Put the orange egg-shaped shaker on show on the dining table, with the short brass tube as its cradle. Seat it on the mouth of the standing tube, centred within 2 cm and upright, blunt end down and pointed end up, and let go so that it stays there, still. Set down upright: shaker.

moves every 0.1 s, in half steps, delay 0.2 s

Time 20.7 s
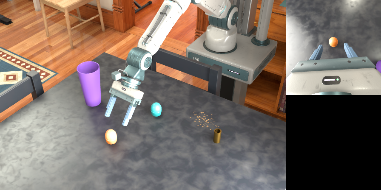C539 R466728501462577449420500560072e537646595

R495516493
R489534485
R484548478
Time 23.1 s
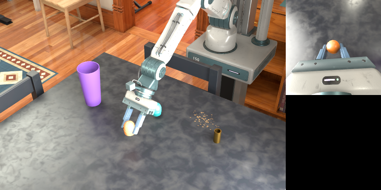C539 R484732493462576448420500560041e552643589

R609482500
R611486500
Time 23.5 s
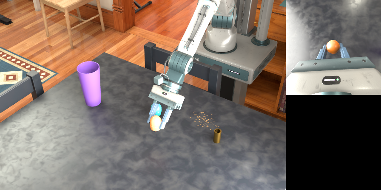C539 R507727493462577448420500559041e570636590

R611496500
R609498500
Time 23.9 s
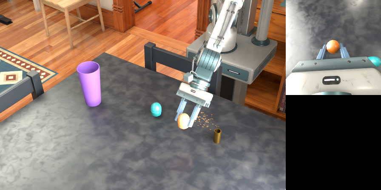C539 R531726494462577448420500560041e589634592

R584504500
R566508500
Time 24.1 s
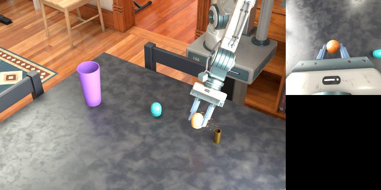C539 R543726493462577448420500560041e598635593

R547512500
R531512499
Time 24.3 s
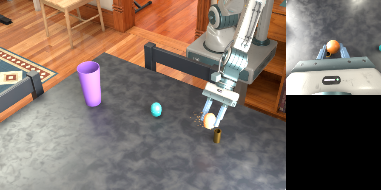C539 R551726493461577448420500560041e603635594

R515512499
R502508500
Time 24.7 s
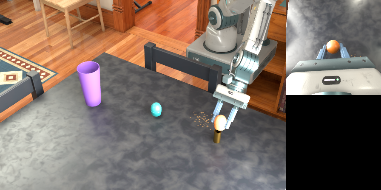C539 R557729493461577449420499560041e607637593

hold
R494504499
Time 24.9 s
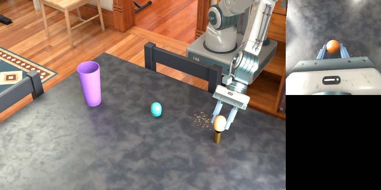C539 R556729493461577449420499560041e606637593

R489510495
R491512496
R496510499500500498531
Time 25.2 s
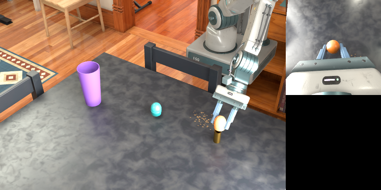C539 R556730493461577449420499560041e606637592

hold
hold
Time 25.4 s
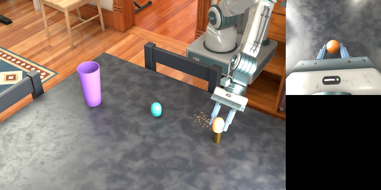C539 R555731493462577449420500560041e605638592

hold
R502496502
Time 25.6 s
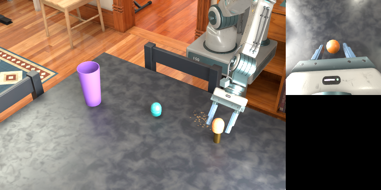C539 R555731493462577449420500560072e605638592

R508480512
R516462522
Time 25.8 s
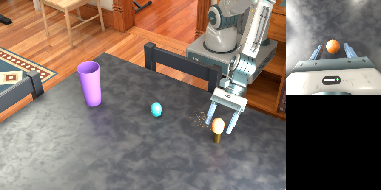C539 R555731493462577449420500560072e605638592

R524440532
R525426536500500500538
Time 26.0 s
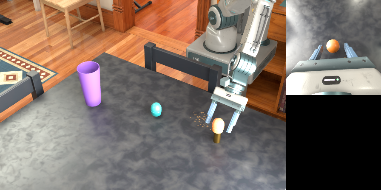C539 R556729494462577449420500560072e606635595

R523418534
R520420529
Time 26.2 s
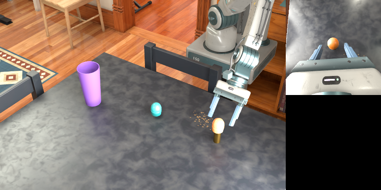C539 R559722498462577449420500559072e607630602

R514434520
R510452512
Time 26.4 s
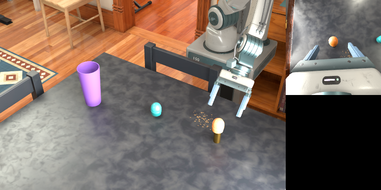C539 R561713502462577448419500559110e608626608

R505474507
hold
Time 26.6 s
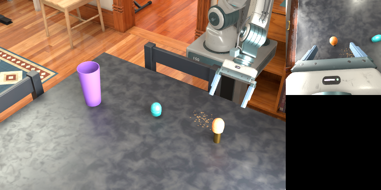C539 R563706503462577449420500559110e607624612

hold
hold
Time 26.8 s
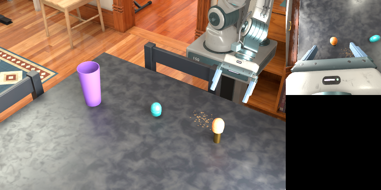C539 R563704504462577449420500559110e607624613

R498500500
hold
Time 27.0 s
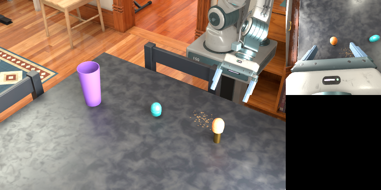C539 R563704504462577449420500559110e607624612

hold
hold
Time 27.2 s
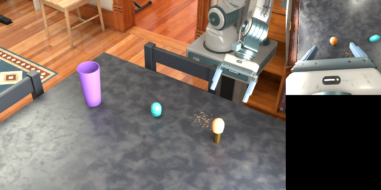C539 R563704504462577449420500559110e607624612

hold
hold
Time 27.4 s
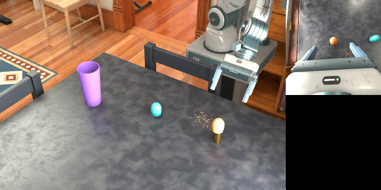C539 R563704504462577449420500559110e607624612

hold
hold
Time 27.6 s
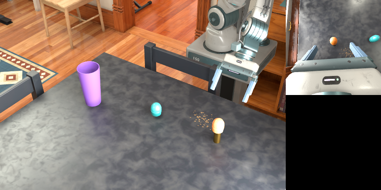C539 R563704504462577449420500559110e607624612

hold
hold
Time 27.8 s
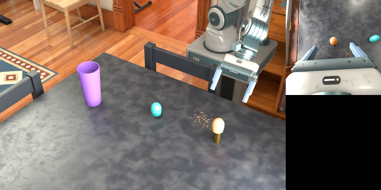C539 R563704504462577449420500559110e607624612

done
